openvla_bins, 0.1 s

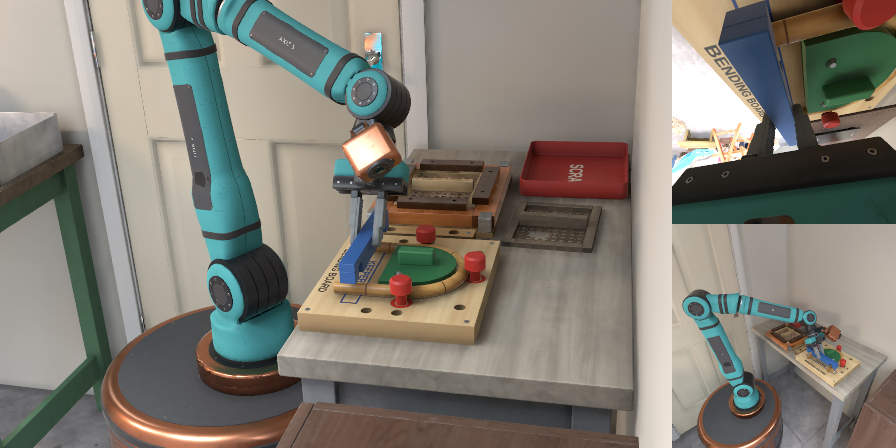R 47 22 1380, -9 98 -15, 96 5 -29, 24. Camera 608, -7 -92 -38

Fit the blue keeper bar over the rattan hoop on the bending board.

128 128 128 128 128 128 0
